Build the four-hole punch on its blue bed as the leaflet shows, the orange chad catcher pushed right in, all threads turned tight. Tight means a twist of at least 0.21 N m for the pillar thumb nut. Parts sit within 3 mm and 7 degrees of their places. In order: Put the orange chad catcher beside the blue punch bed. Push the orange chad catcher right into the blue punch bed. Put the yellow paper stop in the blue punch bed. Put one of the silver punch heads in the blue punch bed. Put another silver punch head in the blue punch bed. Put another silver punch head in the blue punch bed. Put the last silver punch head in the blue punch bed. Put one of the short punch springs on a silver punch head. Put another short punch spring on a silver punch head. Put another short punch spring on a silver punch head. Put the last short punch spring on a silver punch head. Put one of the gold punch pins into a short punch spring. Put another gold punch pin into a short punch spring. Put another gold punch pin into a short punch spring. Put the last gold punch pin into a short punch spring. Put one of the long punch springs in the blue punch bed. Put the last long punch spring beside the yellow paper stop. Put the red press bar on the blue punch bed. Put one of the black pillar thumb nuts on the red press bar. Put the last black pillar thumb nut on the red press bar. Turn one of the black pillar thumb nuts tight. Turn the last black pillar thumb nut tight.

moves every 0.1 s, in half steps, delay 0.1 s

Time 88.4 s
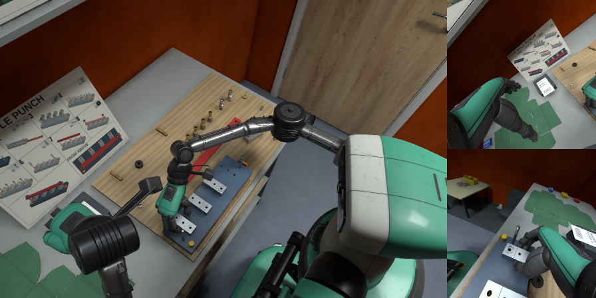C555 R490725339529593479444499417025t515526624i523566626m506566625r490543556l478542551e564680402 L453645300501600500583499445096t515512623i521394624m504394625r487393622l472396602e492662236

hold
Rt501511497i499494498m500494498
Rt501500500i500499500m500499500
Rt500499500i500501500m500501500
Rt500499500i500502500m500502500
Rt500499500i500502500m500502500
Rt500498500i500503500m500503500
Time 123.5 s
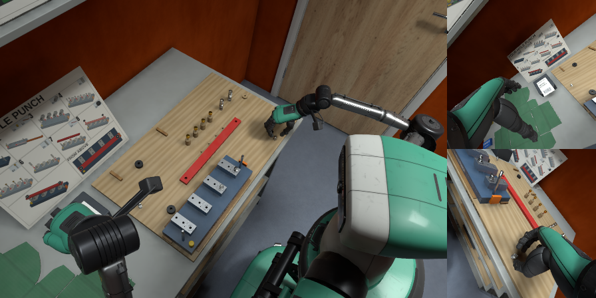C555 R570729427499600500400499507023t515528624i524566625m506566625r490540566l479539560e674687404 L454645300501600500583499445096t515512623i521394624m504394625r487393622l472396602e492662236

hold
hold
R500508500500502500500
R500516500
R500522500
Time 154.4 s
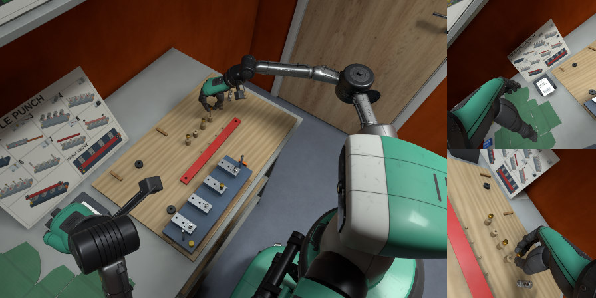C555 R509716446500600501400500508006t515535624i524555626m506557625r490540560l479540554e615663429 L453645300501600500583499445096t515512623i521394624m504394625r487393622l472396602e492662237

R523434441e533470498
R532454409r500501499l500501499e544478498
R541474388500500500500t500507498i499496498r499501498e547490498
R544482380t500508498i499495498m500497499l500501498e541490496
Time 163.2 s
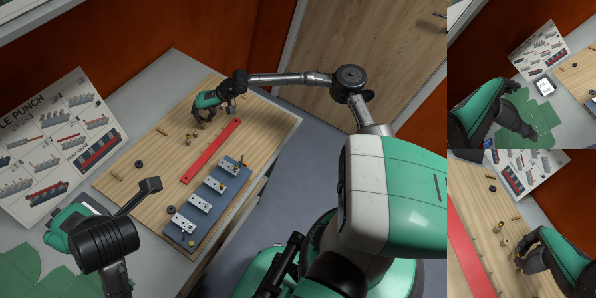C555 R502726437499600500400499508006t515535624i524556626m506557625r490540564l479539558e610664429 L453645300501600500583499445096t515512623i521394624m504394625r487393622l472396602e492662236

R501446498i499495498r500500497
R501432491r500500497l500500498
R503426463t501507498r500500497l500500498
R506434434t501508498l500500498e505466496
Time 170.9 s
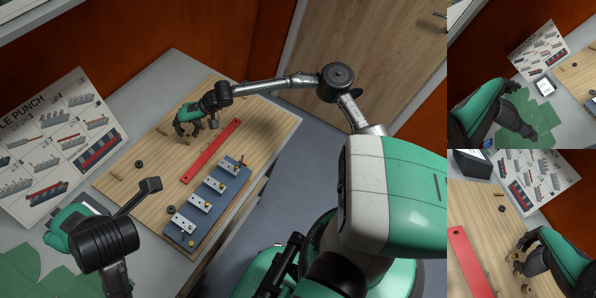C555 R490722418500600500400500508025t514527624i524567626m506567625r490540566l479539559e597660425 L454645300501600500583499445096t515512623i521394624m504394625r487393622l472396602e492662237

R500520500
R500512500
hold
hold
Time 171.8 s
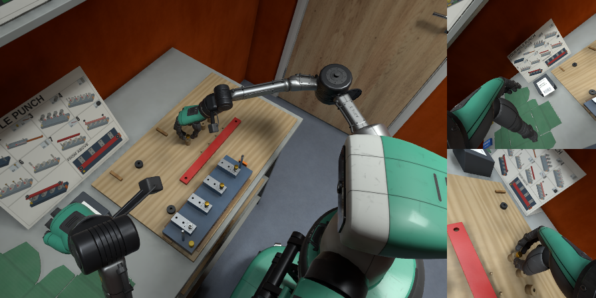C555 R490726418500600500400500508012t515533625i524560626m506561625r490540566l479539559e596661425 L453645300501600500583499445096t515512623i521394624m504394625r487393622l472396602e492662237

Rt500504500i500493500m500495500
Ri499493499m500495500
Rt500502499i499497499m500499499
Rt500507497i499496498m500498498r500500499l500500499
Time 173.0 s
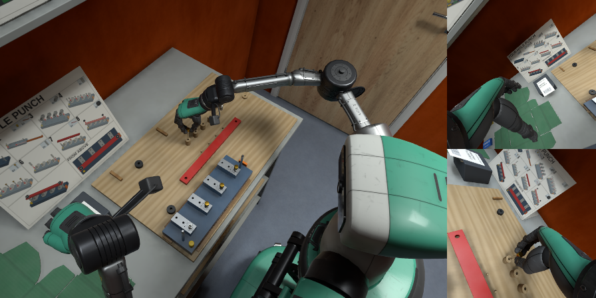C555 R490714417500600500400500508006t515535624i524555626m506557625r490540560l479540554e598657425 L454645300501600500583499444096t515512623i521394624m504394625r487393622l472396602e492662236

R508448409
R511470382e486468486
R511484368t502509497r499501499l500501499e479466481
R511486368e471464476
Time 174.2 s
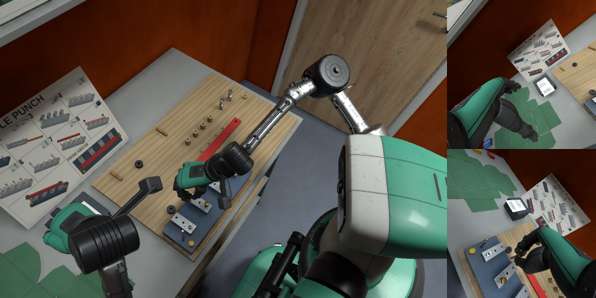C555 R495700345500600501400500508005t515536624i524555626m506557625r490542556l478542551e579638407 L453645300501600500583499445096t515512623i521394624m504394625r487393622l472396602e492662237

R506526444
R504530476
R502520497
hold
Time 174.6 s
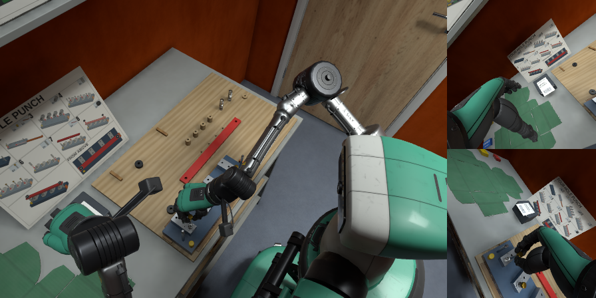C555 R496705335500600501400500508005t515536624i524555626m506557625r490542556l478542551e572637400 L453645300501600500583499445096t515512623i521394624m504394625r487393622l472396602e492662236

hold
R500500500
hold
hold
R500506500499500502500
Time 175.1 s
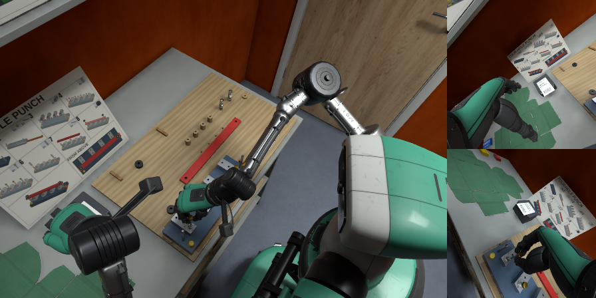C555 R496705335500600501400500508005t515536624i524555626m506557625r490542556l478542551e572638400 L454645300501600500583499445096t515512623i521394624m504394625r487393622l472396602e492662236

R498512499
R499518497
R499518497
R500518500
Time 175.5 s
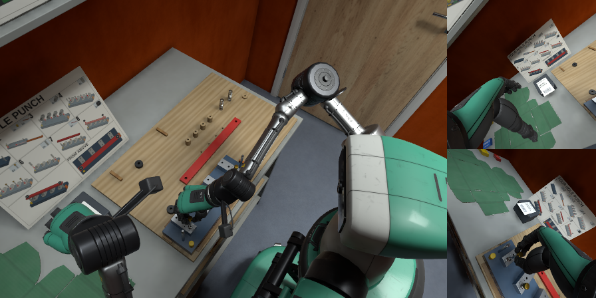C555 R496708335499600500400499508005t515536624i524555626m506557625r490542556l478542551e571639400 L454645300501600500583499445096t515512623i521394624m504394625r487393622l472396602e492662236

R502518501
R502518501
R500518500e497502498
R500520500e497502498
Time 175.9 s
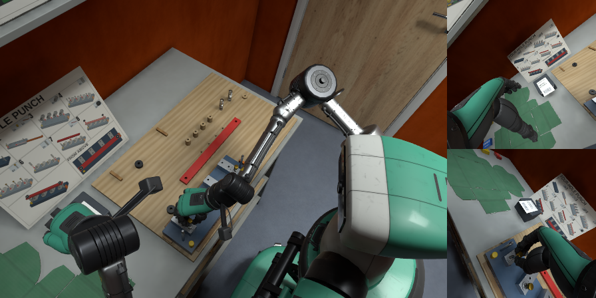C555 R496712335499600500400499508005t515536624i524555626m506557625r490542556l478542551e570641400 L454645300501600500583499445096t515512623i521394624m504394625r487393622l472396602e492662236

R500524500e495504497
R502526501
R500524500
R500514500
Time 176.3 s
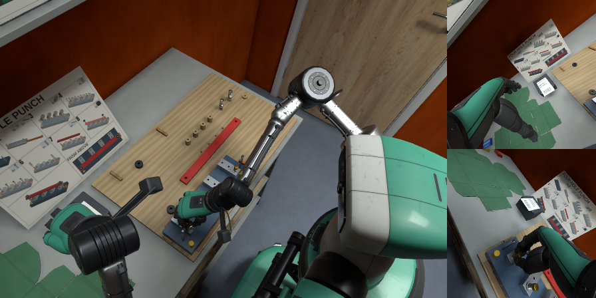C555 R496716335499600500400499508005t515536624i524555626m506557625r490542556l478542551e569642399 L453645300501600500583499445096t515512623i521394624m504394625r487393622l472396602e492662236

hold
hold
Rt500506498i500496499m500497499r500501500
Rt500502500i500499500m500499500
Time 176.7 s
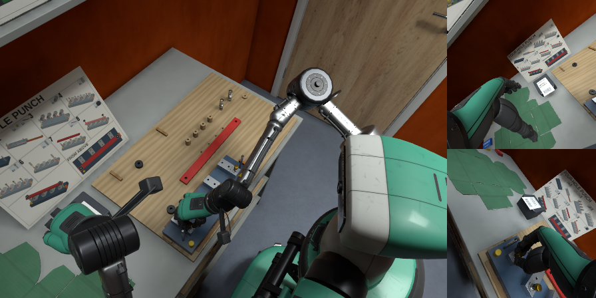C555 R496718335499600500400499508005t515536624i524555626m506557625r490542556l478542551e569643399 L454645300501600500583499445096t515512623i521394624m504394625r487393622l472396602e492662237

Rt500499500i500501500m500501500r500499500
Rt500499500m500501500r500499500
Rt500498500i499502500m500502500
Rt500498500i499503500m500503500
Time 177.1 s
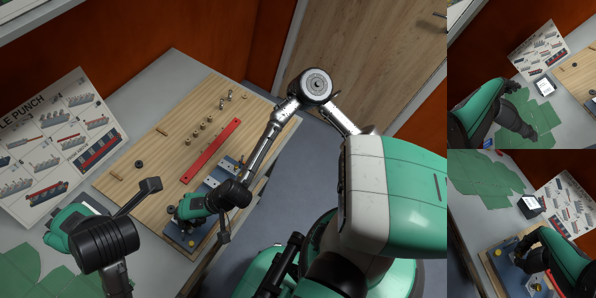C555 R496718335499600500400499508009t515534624i524557626m506559625r490541556l478542551e569643399 L454645300501600500583499445096t515512623i521394624m504394625r487393622l472396602e492662237

Rt500495500i500508500m500506500r500500501l500499501
Rt500493500i500511500m500508500r500498503
Ri500508499r500499506l501498505
Rr500499504l501499504
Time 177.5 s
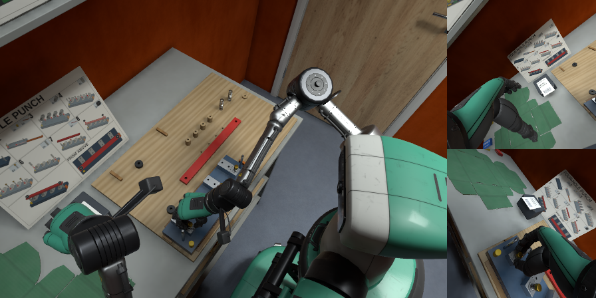C555 R496718335499600500400499508023t515528624i524566626m506566625r490540558l478541552e569643399 L453645300501600500583499445096t515512623i521394624m504394625r487393622l472396602e492662237

Ri500501500r500500503l501498504
Rr500500502l500500504
R501498498r500500502
R501486498r500500502l500500502
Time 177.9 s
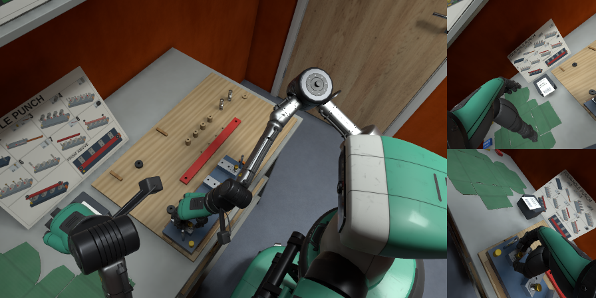C555 R496718335499600500400499508027t515526624i524568626m506568625r490540563l479539557e569643399 L453645300501600500583499445096t515512623i521394624m504394625r487393622l472396602e492662237

R501470503r500500502l500500501
R503450517r500500502
R507438536500502500500
R515452570500504500500e553482543
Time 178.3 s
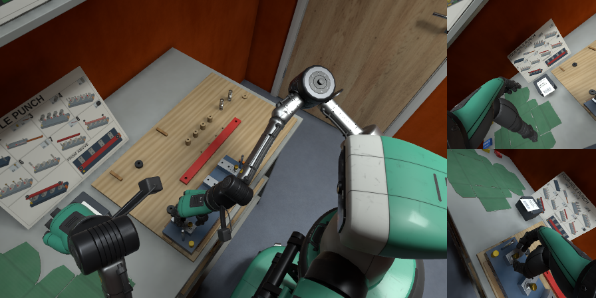C555 R496711337499600500400499508027t515526624i524568626m506568625r490540565l478539559e573640402 L453645300501600500583499445096t515512623i521394624m504394625r487393622l472396602e492662237

R523476602500506500500e570496561
R527498622500506500500e581506569
R528506627500506500500e584518566
R528506627500506500500e585520557
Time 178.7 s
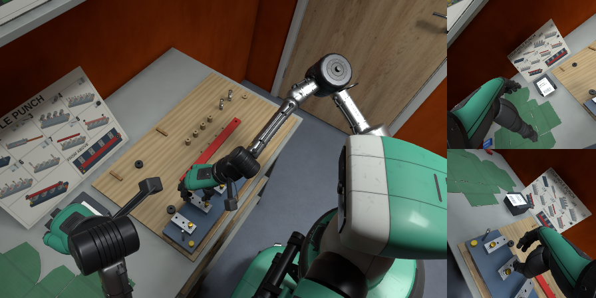C555 R500707354499600500401499512027t515526624i524568626m506568625r490540566l478539559e584639411 L454645300501600500583499444096t515512623i521394624m504394625r487393622l472396602e492662236

R529508625501508498500e587526553
R528506627501508498500e584528544
R529506625501506498500e582528536
R528506627501506498500e579528529
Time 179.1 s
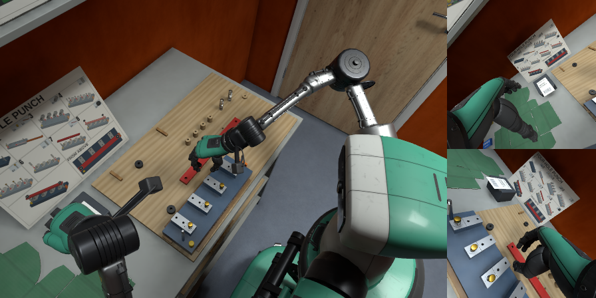C555 R507708383499600500401499517027t515526624i524568626m506568625r490540566l478539559e605646424 L453645300501600500583499445096t515512623i521394624m504394625r487393622l472396602e492662236

R526506626500506500500e572530522
R526506626500508500500e568528517
R529508625500508500500e562530512
R528506627503508499500e550524507
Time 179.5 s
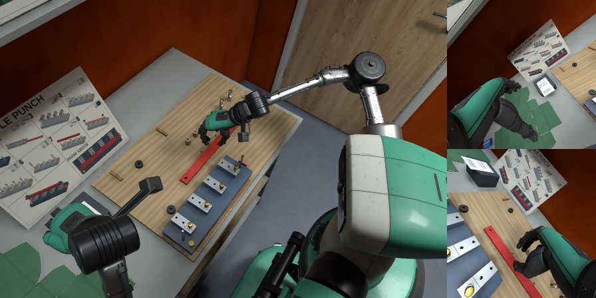C555 R512710405499600499402500521027t515526624i524568626m506568625r490540566l478539559e617650427 L454645300501600500583499444096t515512623i521394624m504394625r487393622l472396602e492662236

R528508627503506499500e544526506
R526506626500506500500e537520503
R526506626500508500500
R526506626500508500500
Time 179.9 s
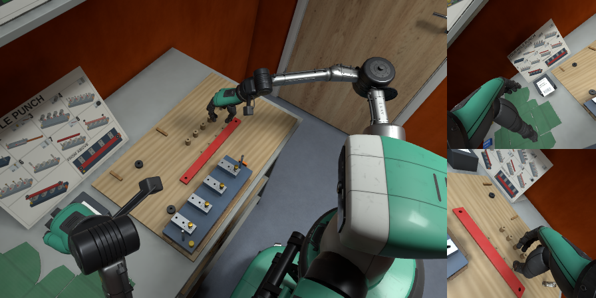C555 R518711430499600500403500525027t515526624i524568626m506568625r490540566l478539559e626656428 L454645300501600500583499445096t515512623i521394624m504394625r487393622l472396602e492662237

R528506627501506498500
R528506627503506499500
R527508622502508501500e494506506
R524520605
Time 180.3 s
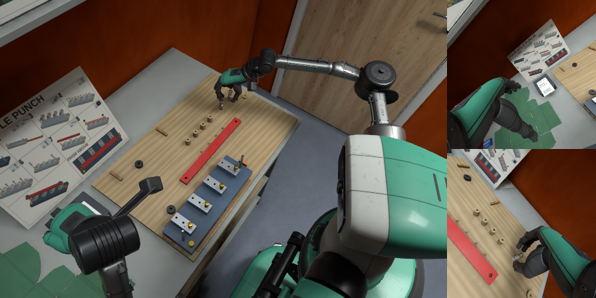C555 R524713459500600500405500530027t515526624i524568626m506568625r490540566l478539559e628660429 L454645300501600500583499445096t515512623i521394624m504394625r487393622l472396602e492662237

R518530584500504500500
R512536551
R503530521503502499500
R501518503
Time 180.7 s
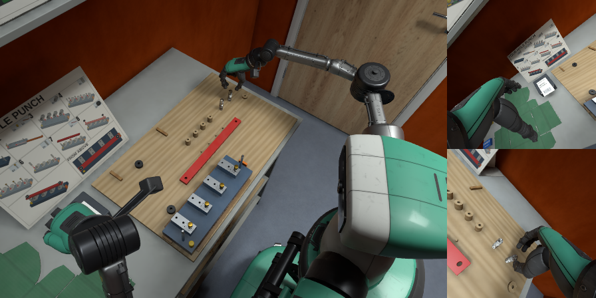C555 R528719474500600499405500533027t515526624i524568626m506568625r490540566l478539559e625662429 L454645300501600500583499445096t515512623i521394624m504394625r487393622l472396602e492662236

hold
hold
hold
R500500500
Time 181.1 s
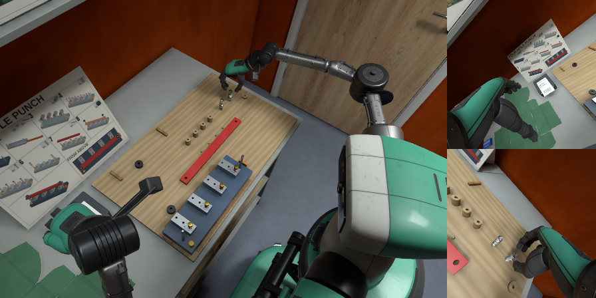C555 R528720474500600501406500533027t515526624i524568626m506568625r490540566l478539559e626662429 L454645300501600500583499445096t515512623i521394624m504394625r487393622l472396602e492662236

R500506500
R500514500
R501522498497500501500
R501526498
R500520500
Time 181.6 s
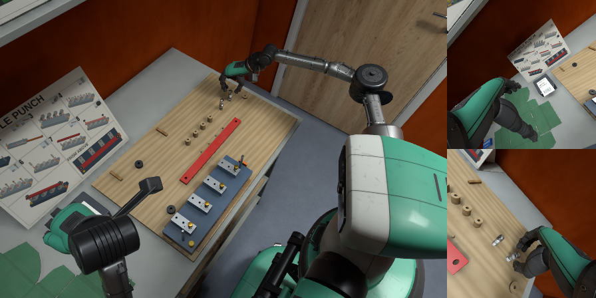C555 R528723474500600500406500533027t515526624i524568626m506568625r490540566l478539559e625663429 L454645300501600500583499445096t515512623i521394624m504394625r487393622l472396602e492662236

hold
R500500500
hold
hold
Rt500505500i500494500m500495500
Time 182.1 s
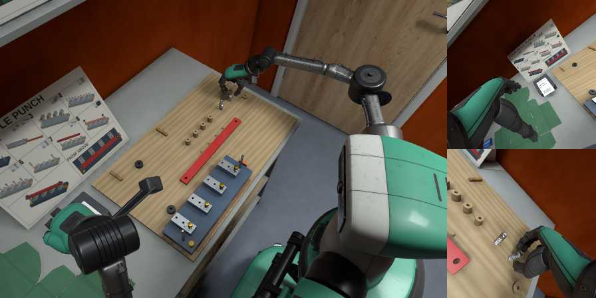C555 R528726474500600499406500533027t515526624i524568626m506568625r490540566l478539559e625664429 L454645300501600500583499445096t515512623i521394624m504394625r487393622l472396602e492662236

hold
Rt500505500i500494500m500495500
Rt500504500i500494500m500495500
Rt500504500i500494500m500495500
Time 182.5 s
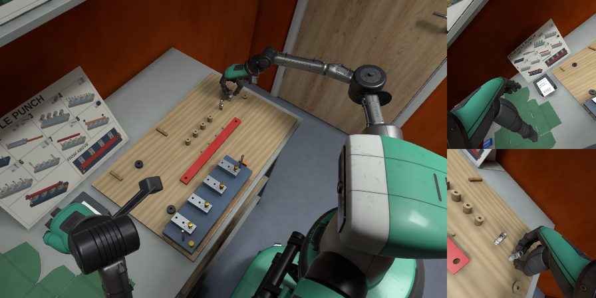C555 R528726474500600499406500533016t515531624i524561626m506562625r490540566l478539559e625664429 L454645300501600500583499445096t515512623i521394624m504394625r487393622l472396602e492662236

Rt500504500i500493500m500495500
Rt500501500m500495500
Rt500504499i499497499m500499499
Rt501509497i499496498m500498498r500501498l501500498
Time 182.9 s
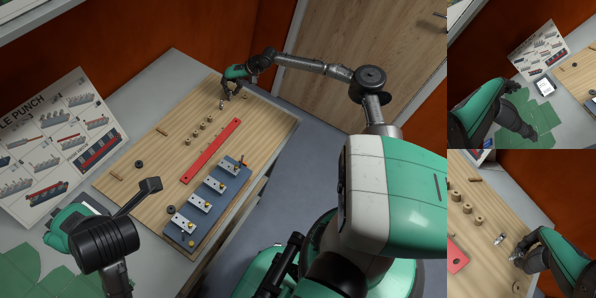C555 R528725474500600499406500533010t515532625i524556627m506557626r490540566l478539559e625664429 L453645300501600500583499445096t515512623i521394624m504394625r487393622l472396602e492662236

Ri499497498r500500497
R500492500t501509497i499495498m500496498r500500497l501500497
R500478500t501508498r500500497
R501456498r500500497l500500498
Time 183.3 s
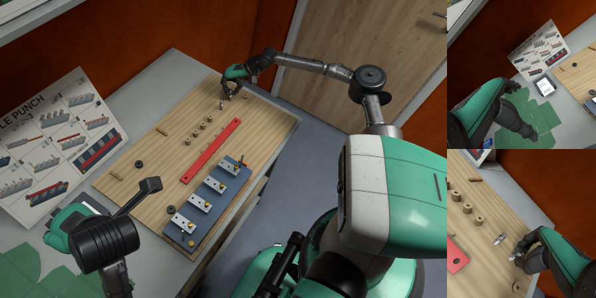C555 R528725474500600499406500533008t515534624i524557626m506558625r490540563l479539557e625664429 L453645300501600500583499445096t515512623i521394624m504394625r487393622l472396602e492662236

R502438497r500500497l500500498e507476497
R503426481
R504424455m500496499r500501498l500501498
R508436423
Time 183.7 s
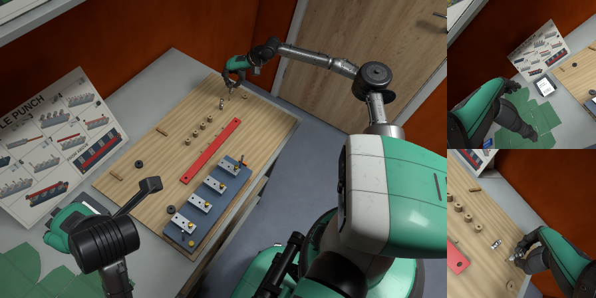C555 R528711470499600499406500533008t515534624i524556626m506558625r491540559l479540554e628659429 L453645300501600500583499444096t515512623i521394624m504394625r487393622l472396602e492662236

R510452396
R513464376r499501499l500501499
R513470369
R513472369e529496493
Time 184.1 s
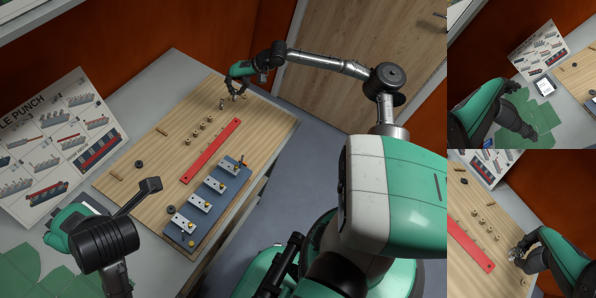C555 R530702447499600500406499533008t515534624i524556626m507558625r490541558l478541553e637659427 L454645300501600500583499445096t515512623i521394624m504394625r487393622l472396602e492662236

R513472369e519490493
R513472369e511486495
R513472369
R513470369
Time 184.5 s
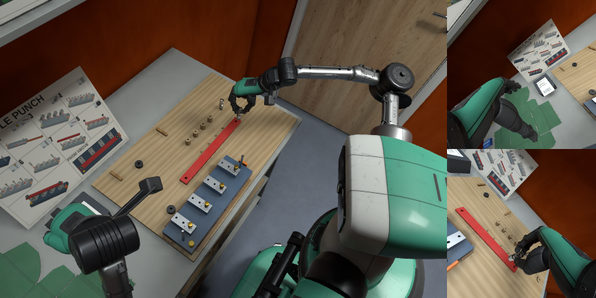C555 R533696421499600500406499533008t515534624i524556626m507558625r490542558l478541552e640656426 L453645300501600500583499445096t515512623i521394624m504394625r487393622l472396602e492662237

R513472369
R511480375
R510496391e469464496
R507512421
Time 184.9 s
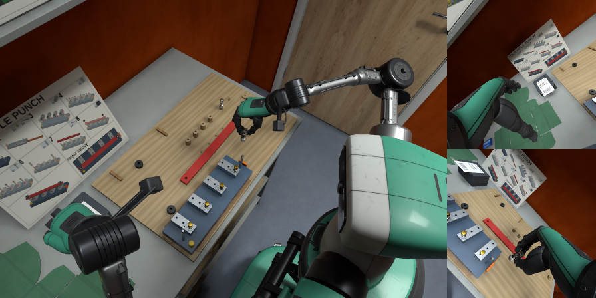C555 R535692399499600500406499533008t515534624i524556626m507558625r490542558l478541552e637653426 L454645300501600500583499445096t515512623i521394624m504394625r487393622l472396602e492662236

R503524459
R502524487
hold
hold
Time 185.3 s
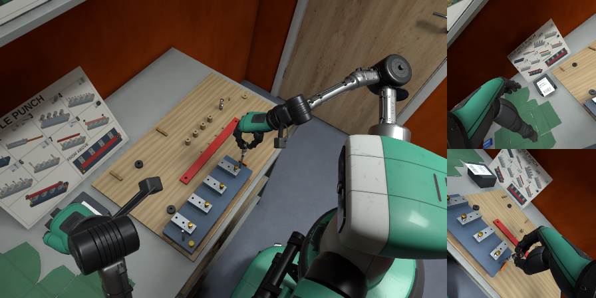C555 R535696391500600500406500533008t515534624i524556626m507558625r490542558l478541552e633650426 L453645300501600500583499445096t515512623i521394624m504394625r487393622l472396602e492662237

hold
hold
R498508499501500498500
R497518501
R497522501
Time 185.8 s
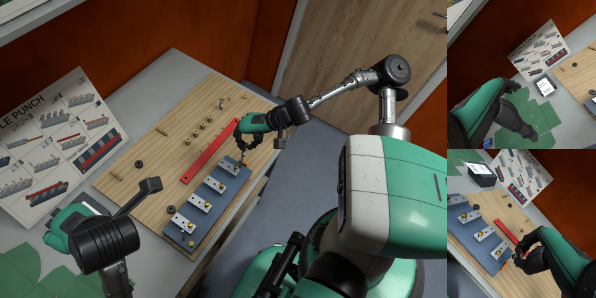C555 R535698391500600500406500533008t515534624i524556626m507558625r490542558l478541552e633650426 L454645300501600500583499445096t515512623i521394624m504394625r487393622l472396602e492662237

R500522500
R501522498
R501526498
R500534500
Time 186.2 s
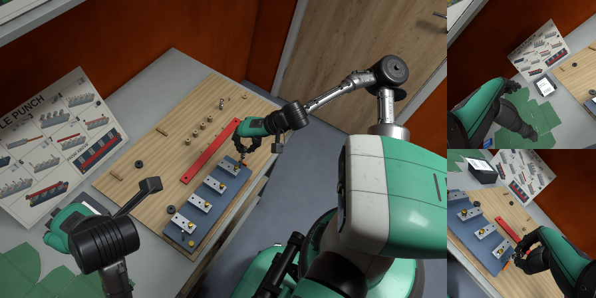C555 R535703391500600500406500533008t515534624i524556626m507558625r490542558l478541552e632651426 L454645300501600500583499445096t515512623i521394624m504394625r487393622l472396602e492662237

R500548500
R500558500e493508503
R500560500e491512503
R500550500e491512503
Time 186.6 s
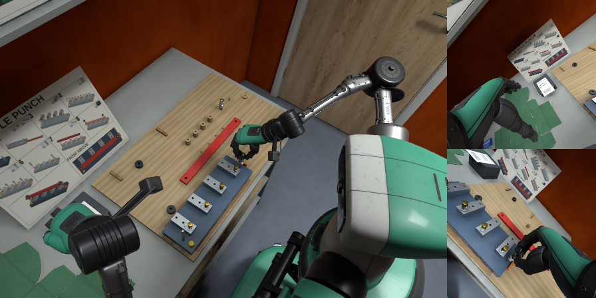C555 R535714391501600500406501533008t515534624i524556626m507558625r490542558l478541552e630654427 L453645300501600500583499445096t515512623i521394624m504394625r487393622l472396602e492662237

R500538500t502508498m499495498r500501499
R502520501
hold
hold
